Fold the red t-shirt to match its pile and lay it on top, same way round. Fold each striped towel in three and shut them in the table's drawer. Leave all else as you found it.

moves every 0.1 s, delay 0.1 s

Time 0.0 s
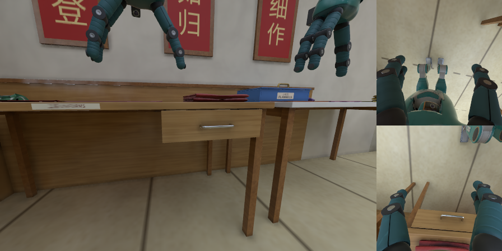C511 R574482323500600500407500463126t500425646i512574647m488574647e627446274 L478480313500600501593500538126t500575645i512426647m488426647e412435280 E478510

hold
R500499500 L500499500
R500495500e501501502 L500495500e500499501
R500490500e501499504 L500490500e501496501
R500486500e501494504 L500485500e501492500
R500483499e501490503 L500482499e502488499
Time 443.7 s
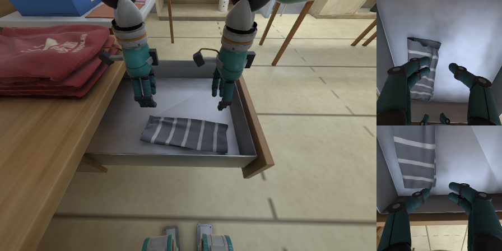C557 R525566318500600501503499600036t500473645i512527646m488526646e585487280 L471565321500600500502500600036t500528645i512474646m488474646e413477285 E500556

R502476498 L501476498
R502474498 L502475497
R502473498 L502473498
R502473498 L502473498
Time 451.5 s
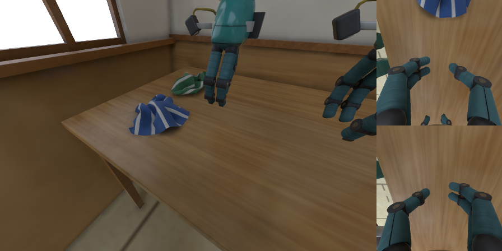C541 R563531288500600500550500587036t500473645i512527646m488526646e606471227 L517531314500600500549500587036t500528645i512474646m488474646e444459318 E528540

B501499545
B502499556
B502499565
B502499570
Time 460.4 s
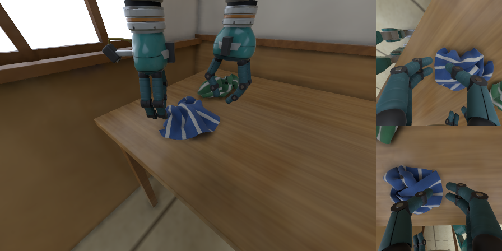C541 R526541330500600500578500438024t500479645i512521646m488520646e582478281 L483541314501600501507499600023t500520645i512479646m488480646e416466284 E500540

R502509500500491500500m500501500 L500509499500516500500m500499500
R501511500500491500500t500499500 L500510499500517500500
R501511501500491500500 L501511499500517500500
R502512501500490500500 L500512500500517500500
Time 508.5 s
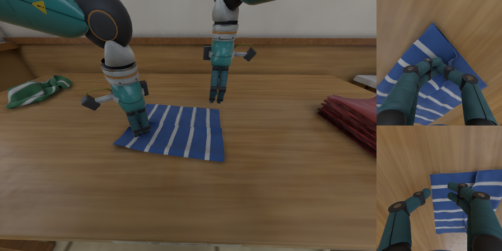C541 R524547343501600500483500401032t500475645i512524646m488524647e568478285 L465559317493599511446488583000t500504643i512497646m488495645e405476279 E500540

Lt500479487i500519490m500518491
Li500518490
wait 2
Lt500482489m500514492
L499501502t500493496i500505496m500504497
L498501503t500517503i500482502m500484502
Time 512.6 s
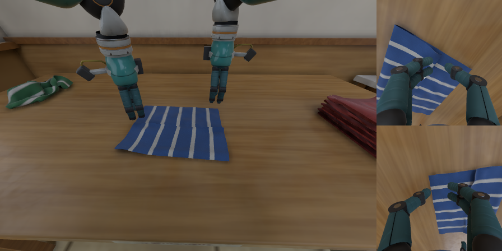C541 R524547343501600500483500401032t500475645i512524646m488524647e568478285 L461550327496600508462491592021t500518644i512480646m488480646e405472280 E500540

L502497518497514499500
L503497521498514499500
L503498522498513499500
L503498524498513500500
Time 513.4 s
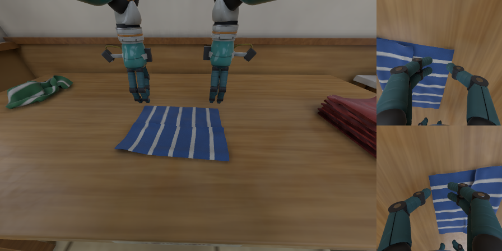C541 R524547343501600500483500401032t500475645i512524646m488524647e568478285 L464548346500600501500499600027t500523645i512479646m488479646e421474285 E500540

L502500514499507500500
hold
hold
hold
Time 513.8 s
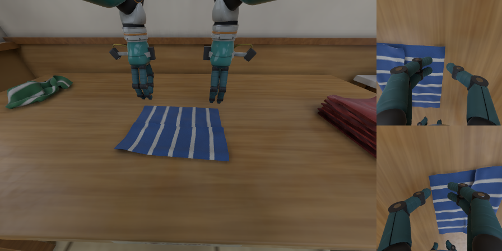C541 R524547343501600500483500401032t500475645i512524646m488524647e568478285 L465548351500600499509501600027t500523645i512479646m488479646e431475286 E500540

hold
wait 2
L500501500
hold
hold
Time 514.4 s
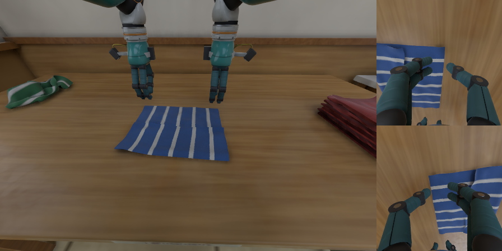C541 R524547343501600500483500401032t500475645i512524646m488524647e568478285 L465548351500600500508500600027t500523645i512479646m488479646e430475286 E500540

hold
R500500502t500502500i500498500m500498500 L500503500
R500502503501499501500t500505499i500496499m500496499 L500506501
R499506504t500502500i500498500m500498500 L499510502
R500511504501498500500t500506499i500495499m500495499 L499511502
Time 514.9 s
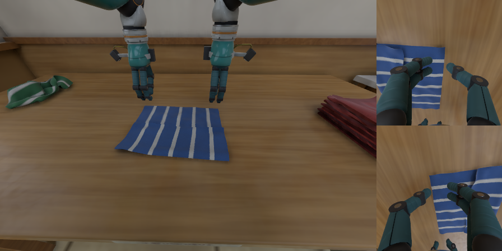C541 R524548343500600500484500401029t500476645i512523646m488523647e568478285 L465549351500600500509500600027t500523645i512479646m488479646e431476286 E500540

R500514505500497500500t500499500i500501500m500501500 L500513502501501500500
R500515505t500499501i500501501 L499513502
R499514504500498500500i500502501m500502501 L498513502
R499513504501498500500 L499512502
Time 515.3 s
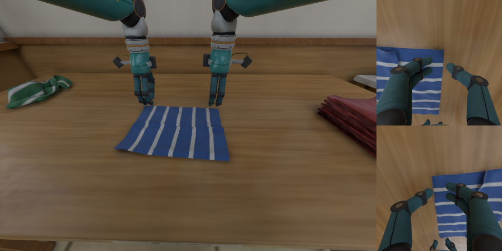C541 R524553345500600500487500401026t500478645i512521646m488521646e564481284 L464554352500600500509500600027t500523645i512479646m488479646e433479286 E500540

R500510504501498500500 L500510501
R500508503 L499507501500501500500
L500504501
hold
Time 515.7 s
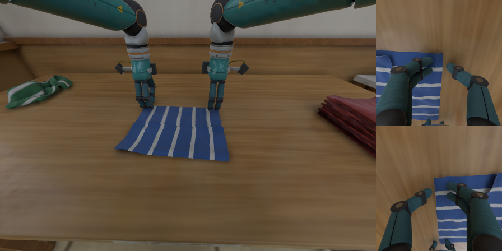C541 R524558347500600501489501401028t500477646i512522647m488522647e561483284 L464558353500600500510500599027t500523645i512479646m488479646e436482286 E500540

R500500500 L500500500
hold
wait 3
R500501500
hold
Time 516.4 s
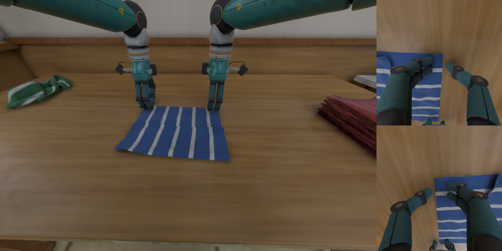C541 R524558347500600501489501401028t500477646i512522647m488522647e561483284 L464559353500600500510500599027t500523645i512479646m488479646e436482286 E500540

hold
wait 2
R500501499 L500501500
R500502500 L500503500
R500503500
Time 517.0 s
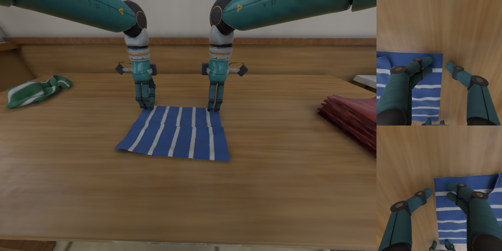C541 R524559347500600501489501401028t500477646i512522647m488522647e561484284 L464559353500600500510500599027t500523645i512479646m488479646e436482286 E500540

R500503500 L500503500
R500503500
R500503500 Li500499501
Lm500499501
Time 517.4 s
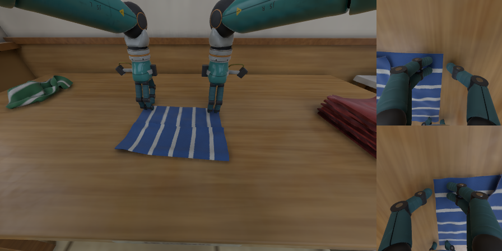C541 R524560347500600501489501401028t500477646i512522647m488522647e561484284 L464559353500600500510500599027t500523645i512479646m488479646e437483286 E500540

R500502501
hold
hold
Rt500505500i500496500m500495500 Lt500496500i500503501m500503500
Rt500506500i500495500m500494500 Lt500495500i500504500m500505500
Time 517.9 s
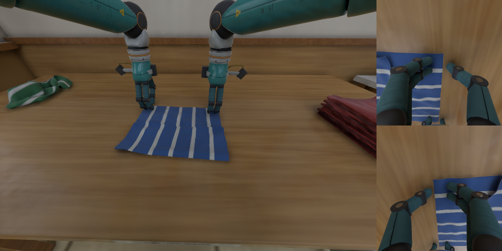C541 R524560347500600501489501401028t500477646i512522647m488522647e560485284 L464559353500600500510500599027t500523645i512479646m488479646e437483286 E500540

Ri500495500
R500500501t500506500i500495500m500494500 L500502501t500495500i500504500m500505500
Rt500506500i500495500m500494500 Lt500495500i500504500m500504500
Rt500506500i500495500m500494500 Lt500495500m500504500
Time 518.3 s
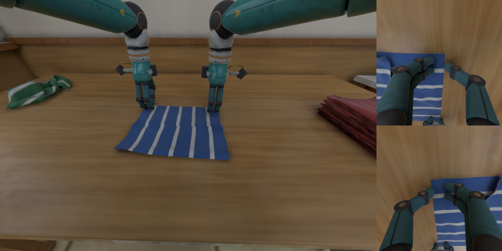C541 R524560347500600501489501401017t500483646i512517647m488517647e560485284 L464559353500600500510500599018t500518645i512482646m488483646e437483286 E500540

Rt500506500i500495500m500494500 Lt500495500i500504500m500504500
R500501500t500506500i500495500m500494500 Lt500495500m500504500
Rt500506500i500495500m500494500 Lt500495500i500503501m500504500
R500502500t500506500i500495500m500494500 Lt500495500i500503501m500504500
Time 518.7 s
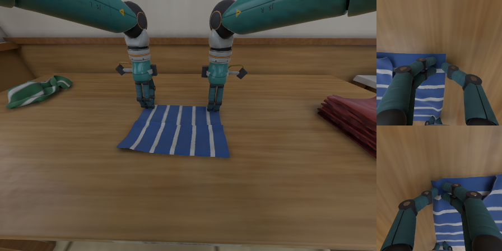C541 R524560347500600501489501401004t500490646i512512647m488510647e560485284 L464559353500600500510500599008t500512645i512486646m488487646e437482286 E500540

R500503500t500506500i500494500m500493500 Lt500495500i500504500m500505500
Rt500502499i500494499m500493499 L500503500t500495500i500505500m500505500
Ri500492499m500495499 Lt500494500i500505500m500505500
Ri500492498m500497498 Lt500494499i500504500m500505500
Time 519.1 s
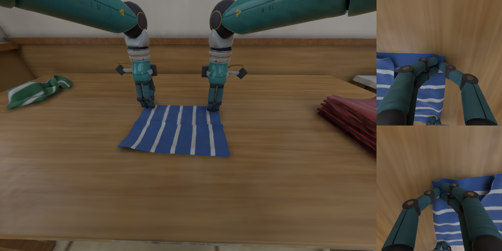C541 R524560347500600501489501401000t500493647i512510648m488507649e560485284 L464559353500600500510500599000t500508646i512490646m488492647e437483286 E500540

R500503501i500492499 Lt500494499i500505500m500505500
Rt500512494i500491495m500489495 Lt500498499i500501500m500505500
Rt500522488i500484491m500481491 L500503500t500493497i500505498m500504498
R500502501t500529482i500478487m500476487 Lt500482491i500513494m500512494
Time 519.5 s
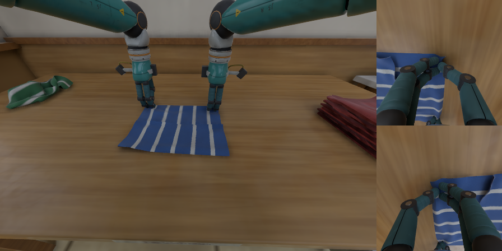C541 R524560347500600501489501401000t500492646i512507648m488505647e560485284 L464559353500600500510500599000t500506647i512491647m488496647e437482286 E500540

Rt500527483 L500502500t500473484i500520490m500518490
Lt500473482i500523488m500519488
Li500523489m500519489
Rt500524485
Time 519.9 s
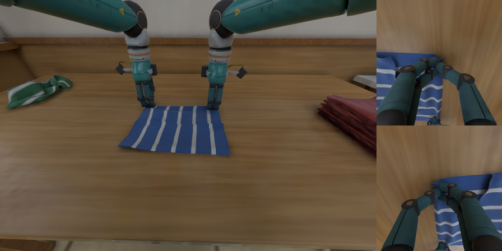C541 R523560347500600501489501401000t500496644i512505647m488503647e560484284 L464559353500600500510500599000t500502645i512491647m488499645e437482286 E500540

R502502500500500500500i500484491 Lm500517490
hold
Lt500476484
hold
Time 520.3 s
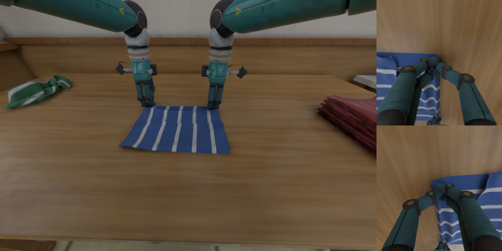C541 R524560347499600501490501401000t500499643i512500644m488504647e560484284 L464559353500600500510500599000t500501644i512491647m488500645e437482286 E500540

hold
hold
hold
R501497499 L499497499
R501491497 L499491497
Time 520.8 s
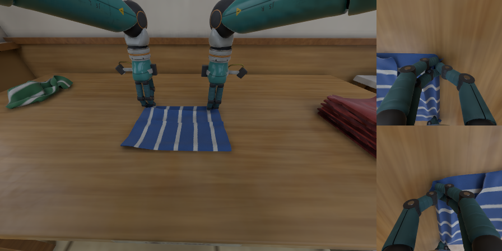C541 R524560347500600501490501401000t500500642i512500644m488504647e560484284 L464559353500600500510500599000t500501644i512491647m488500645e437482286 E500540

R499485495 L499485496
R499482494 L500481494t500481487i500513493
R499483494499499499500 L500483494m500516491
R500487495 L500487495499500500500
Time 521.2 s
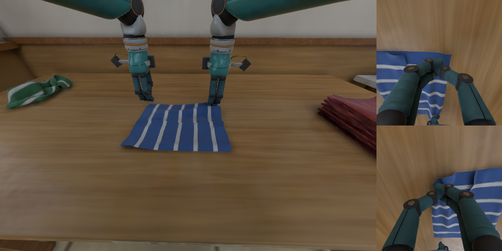C541 R523553345500600501489501401000t500501642i512499644m488503647e565481284 L464552351500600501510499599000t500497642i512500643m488500644e430478286 E500540

R500494497 L500494497
Lt500504501i500496502m500500501
L500501500
Lm500499500
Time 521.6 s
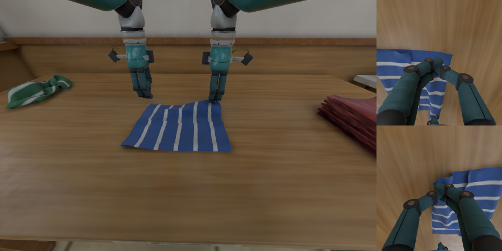C541 R523550344500600500490500400000t500501642i512499644m488503647e566479284 L464549350500600500510500599000t500499643i512499644m488499645e428476286 E500540

Lt500499499i500499500m500503498
Lt500499499m500502499
Lt500501500i500497501m500501500
Lt500505501i500494502m500497501
Lm500497501
Li500494502
Li500494502
L501501502t500508502i500491503m500494502
L502501504t500518503i500482504m500484503
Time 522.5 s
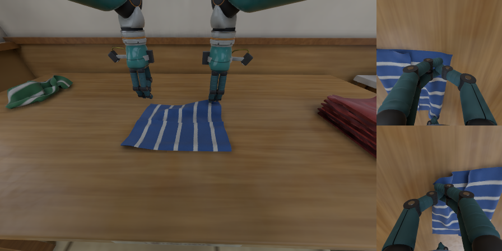C541 R523550344500600500490500400000t500501642i512499644m488503647e566479284 L464549350500600500510500599000t500500642i512499644m488499645e428476286 E500540

L504500505500501500500t500527503i500475503m500481502
L504501505500502500500t500528503i500476503m500476502
L504502505t500516500i500486500m500484500
L504502505500501500500t500506500i500494500
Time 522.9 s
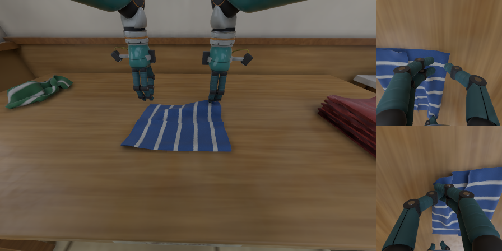C541 R523550344500600500490500400000t500501642i512499644m488503647e566479284 L465549352500600500512500599025t500523645i512479647m488482647e432477286 E500540

L503502506500502500500m500496500
L503503506t500499501i500500499m500499500
L503504505501502500500i500501500m500501500
L503504503501502500500
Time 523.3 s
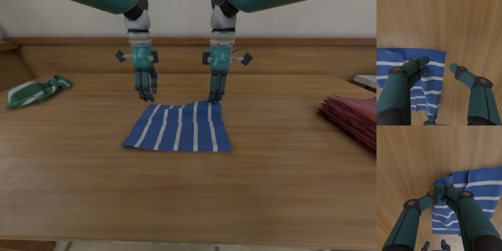C541 R523550344500600500490500400000t500501642i512499644m488503647e566479284 L467550354500600499514501599039t500529645i512473647m488473647e439478287 E500540

L502505502500502500500t500499500i500501500
L501506502t500499500
L500507501500501500500t500499500
L500508500t500498500m500501499
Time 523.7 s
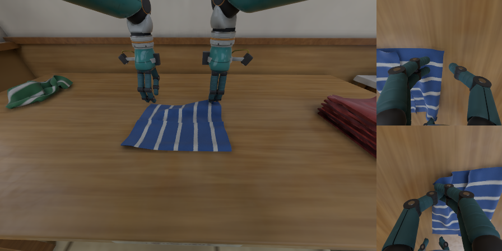C541 R523550344500600500490500400000t500501642i512499644m488503647e566479284 L468552355500600500516500599037t500528645i512474647m488474647e443479286 E500540

L500509500t500499500
L500511500i500501500
R500500500 L500511500
L500510499
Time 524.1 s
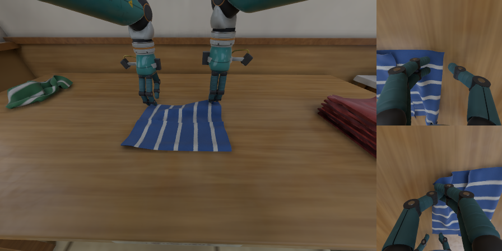C541 R523550344500600500490500400000t500501642i512499644m488503647e566479284 L468556355500600500517500599035t500526645i512474647m488475646e446482286 E500540

L500506500
hold
hold
hold
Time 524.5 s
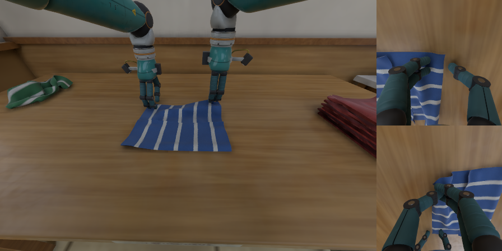C541 R523550344500600500490500400000t500501642i512499644m488503647e566479285 L468559355500600500517500599034t500526645i512475647m488475646e449483285 E500540

hold
L500501500
L500502500
L500503500
L500504500
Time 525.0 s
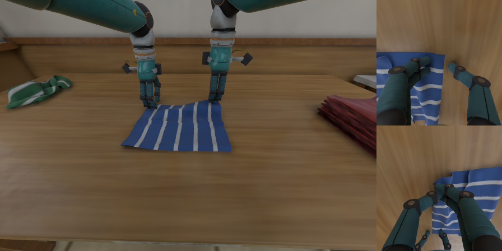C541 R523550344500600500490500400000t500501642i512499644m488503647e566479285 L468559355500600500517500599034t500526645i512475647m488475646e450483285 E500540

hold
L500503500
hold
hold
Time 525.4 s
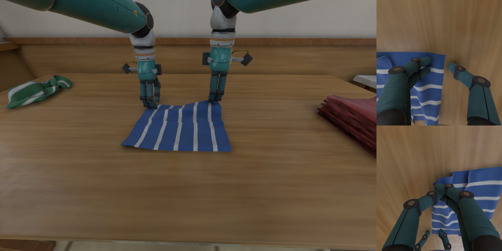C541 R523551344500600500490500400000t500501642i512499644m488503647e566480285 L468559355500600500517500599034t500526645i512475646m488475646e451484284 E500540

hold
Lt500495500i500504500m500504500
hold
hold
Lt500495500i500504500m500504500
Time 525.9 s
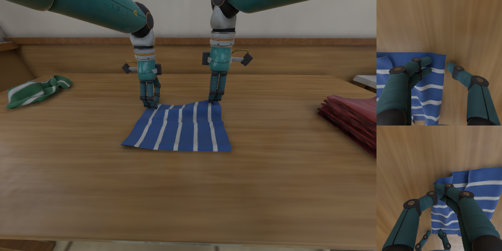C541 R523551344500600500490500400000t500501642i512499644m488503647e566480285 L468559355500600500517500599028t500523645i512478646m488478646e451484285 E500540

Lt500495500i500504500m500504500
Lm500504500
Lt500495500i500503500m500504500
Lt500495500i500503501m500504501
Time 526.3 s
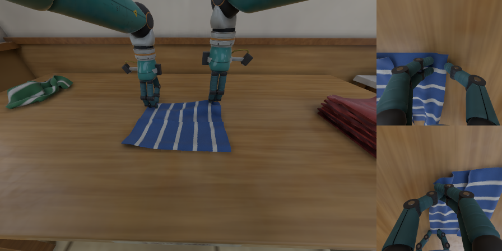C541 R523550344500600500490500400000t500501642i512499644m488503647e566479285 L468559355500600500517500599020t500519645i512481646m488482646e451484285 E500540

Lt500495500i500503501m500504501
Lt500495500i500504501m500504500
Lt500495500i500504500m500505500
Lt500495500i500505500m500505500
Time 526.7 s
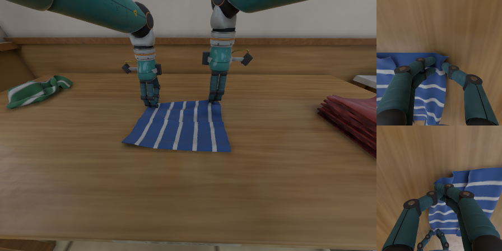C541 R523550344500600500490500400000t500501642i512499644m488503647e566480285 L468559355500600500517500599010t500513645i512485646m488486647e451484285 E500540

Lt500495500i500504500m500505500
Lt500495500i500504500m500505500
Lt500495500i500504500m500505500
Lt500495500i500504501m500505500
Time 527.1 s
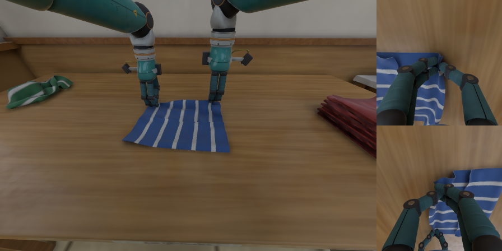C541 R523550344500600500490500400000t500501642i512499644m488503647e566480285 L468559355500600500517500599000t500508646i512489646m488491647e451484285 E500540

Lt500494500i500504501m500505500
Lt500498499i500505500m500506499
Li500506500m500502499
Li500507499
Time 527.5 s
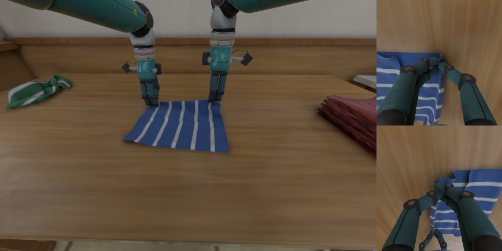C541 R523550344500600500490500400000t500501642i512499644m488503647e566480285 L468559355500600500517500599000t500507647i512492647m488492648e451484285 E500540

L500503500t500490496i500506497m500507497
Lt500480490i500512493m500515493
Lt500471483i500519489m500522489
Lt500471482i500521489m500522488
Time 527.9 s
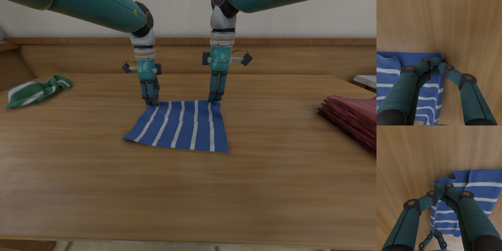C541 R523550344500600500490500400000t500501642i512499644m488503647e566479285 L468559355500600500517500599000t500506646i512494646m488494647e451483285 E500540

hold
L500503499
hold
hold
L500504499
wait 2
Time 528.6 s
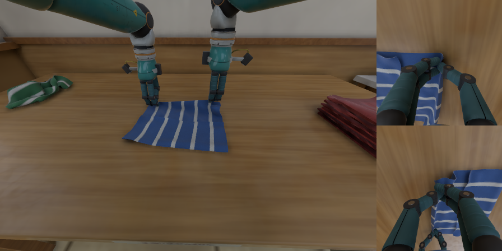C541 R523550344500600500490500400000t500501642i512499644m488503647e566479285 L468559355500600500517500599000t500504646i512494646m488495646e451484284 E500540

R500500501 L500496499
L499491495
L497485492t500474483
L497482490
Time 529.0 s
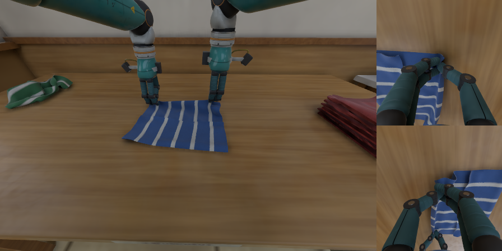C541 R523550344500600500490500400000t500501642i512499644m488503647e566479285 L468557355500600500517500599000t500504645i512494646m488495646e444482286 E500540

L498483491
L499487493
L500493496
hold
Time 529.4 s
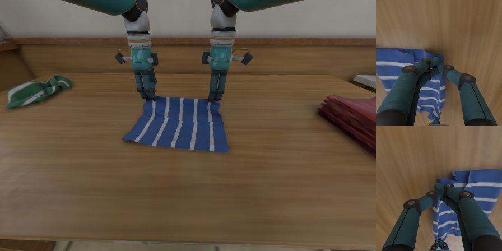C541 R523550344500600500490500400000t500501642i512499644m488503647e566479285 L467550351500600500517500599000t500504645i512494646m488495646e432477286 E500540

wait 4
L500501500
hold
hold
R500493497500501500500 L499497496
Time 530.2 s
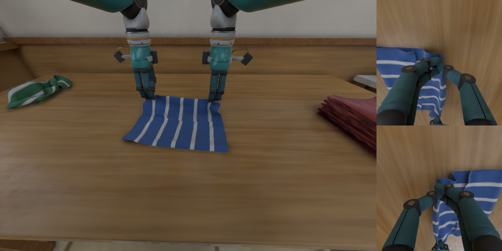C541 R523550344500600500490500400000t500501642i512499644m488503647e566479285 L467550351500600500517500599000t500504645i512494646m488495646e432477286 E500540

R500486493 L499493493500499500500
R499483490501502500500 L498490490500498500500
R499486487500502500500 L499490487
R499489483499502500500 L498490484500499500500
